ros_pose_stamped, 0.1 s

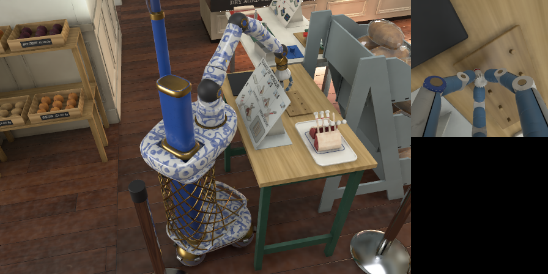R 571 -126 52, 13 -11 -98, -20 -98 9, 17, tips 0 -15 147, 15 8 147, -15 8 147. Base. Camera -966 -855 1182, 56 49 -66, 63 -78 -5
pose: {position: {x: 0.5711, y: -0.1262, z: 0.0517}, orientation: {x: 0.992, y: -0.096, z: 0.071, w: 0.051}}
gripper: {position: 0.0170}
thumb: {thumb_x: 0.0000, thumb_y: -0.0154, thumb_z: 0.1466}
index: {index_x: 0.0149, index_y: 0.0083, index_z: 0.1468}
middle: {middle_x: -0.0149, middle_y: 0.0082, middle_z: 0.1469}
base: {forward: 0.0000, left: 0.0000, turn_left: 0.000}

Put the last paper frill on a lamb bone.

pose: {position: {x: 0.5711, y: -0.1264, z: 0.0514}, orientation: {x: 0.992, y: -0.095, z: 0.072, w: 0.051}}
gripper: {position: 0.0017}
thumb: {thumb_x: 0.0000, thumb_y: -0.0127, thumb_z: 0.1444}
index: {index_x: 0.0102, index_y: 0.0055, index_z: 0.1436}
middle: {middle_x: -0.0102, middle_y: 0.0054, middle_z: 0.1436}
base: {forward: 0.0000, left: -0.0002, turn_left: 0.000}
